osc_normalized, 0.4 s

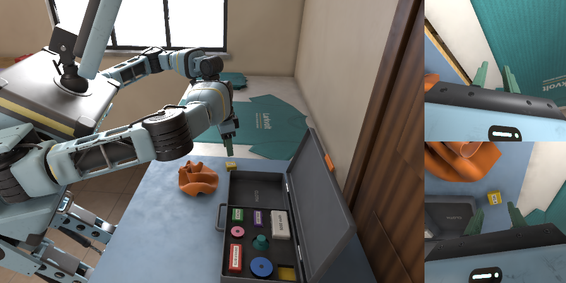R 576 54 90, 15 2 -99, -9 100 1, 52. L 537 304 100, -1 1 -100, 71 70 0, 32. Base. Camera 458 -780 603, 6 86 -50, 100 -8 0

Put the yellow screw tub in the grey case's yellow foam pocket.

[0.013, 0.005, -0.036, -0.009, -0.002, -0.003, 0.05, 0.000, 0.000, 0.000, 0.000, 0.000, 0.000, 0.42, 0.000, 0.000, 0.000]
